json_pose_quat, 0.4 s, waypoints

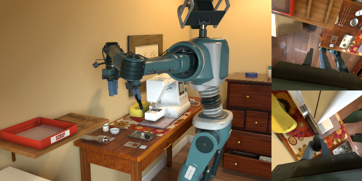R 511 -192 944, -27 -18 -95, -93 31 21, 25. L 358 328 1095, 1 0 -100, 1 -100 0, 24. Base. Camera -365 1397 1382, 48 -85 -21, -87 -49 -2
{"right": {"position": [0.511, -0.192, 0.944], "rotation": [0.163, 0.587, -0.793, -0.010], "gripper": 0.025}, "left": {"position": [0.358, 0.328, 1.095], "rotation": [0.002, 1.000, 0.003, 0.003], "gripper": 0.024}, "base": [0.000, 0.000, 0.000]}

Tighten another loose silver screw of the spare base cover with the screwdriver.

{"right": {"position": [0.510, -0.192, 0.941], "rotation": [0.151, 0.184, -0.969, 0.064], "gripper": 0.000}, "left": {"position": [0.359, 0.327, 1.096], "gripper": 0.025}, "base": [-0.001, 0.000, 0.000]}
